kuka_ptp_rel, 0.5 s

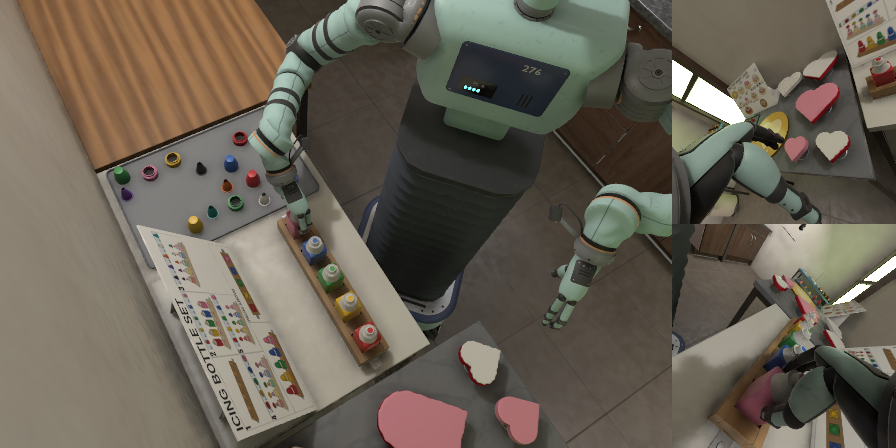R joints -15 36 7 121 86 -87 -13, 305 -312 91, 0 1 -100, 69 72 1, 39, tips 12 13 104, 18 64 105, 4 65 105. L joints 71 78 -80 143 68 -87 117, 374 209 244, 0 0 -100, -100 0 0, 81, tips 13 10 103, 18 -89 104, 3 -90 105. Torso joints 343. Base. Camera 800 -135 1137, -44 -8 -90, -31 95 7

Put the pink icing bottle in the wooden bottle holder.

R: PTP_REL {A1 -0.27, A2 -1.93, A3 -0.90, A4 -2.58, A5 -1.97, A6 1.84, A7 -3.52}
R: GRIP(24.1)
